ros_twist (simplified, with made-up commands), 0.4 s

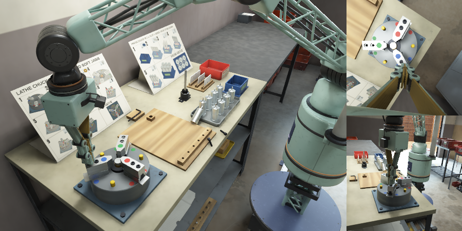R 605 832 161, 0 0 -100, -39 92 0, 0. Base. Camera 94 1133 701, 45 -67 -58, -83 -56 1

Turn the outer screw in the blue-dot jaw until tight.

twist: {linear: {x: 0.000, y: 0.000, z: 0.000}, angular: {x: 0.00, y: 0.00, z: -1.56}}
gripper: {position: 0.000}
cmd_vel: {linear: {x: 0.000, y: 0.000}, angular: {z: 0.000}}
